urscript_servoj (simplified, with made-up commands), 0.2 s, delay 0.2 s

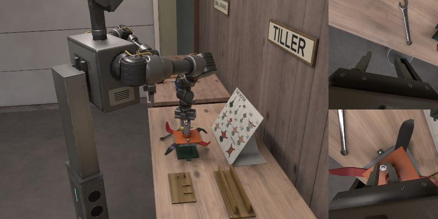R joints 84 0 -125 86 -55 -4 -41, 472 -48 943, 0 0 -100, 61 -79 0, 24. L joints 89 37 -117 114 -65 -11 -36, 440 261 1018, 0 0 -100, -35 -93 0, 64. Torso joints 936. Base. Camera -485 -1333 1808, 49 77 -42, 83 -55 -4
right: servoj([1.4677, 0.0003, -2.1846, 1.5064, -0.9568, -0.0682, -0.7071])
right: rq_move(199)
left: servoj([1.5601, 0.6426, -2.0374, 1.9912, -1.1378, -0.1928, -0.6257])
left: rq_move(106)
set_torso([0.936])
set_base([0.000, 0.000, 0.0000])

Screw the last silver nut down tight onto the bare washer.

right: servoj([1.4717, -0.0023, -2.1941, 1.5092, -0.9459, -0.0676, -1.6365])
left: servoj([1.5586, 0.6428, -2.0375, 1.9895, -1.1368, -0.1932, -0.6276])
set_base([0.000, 0.000, -0.0002])
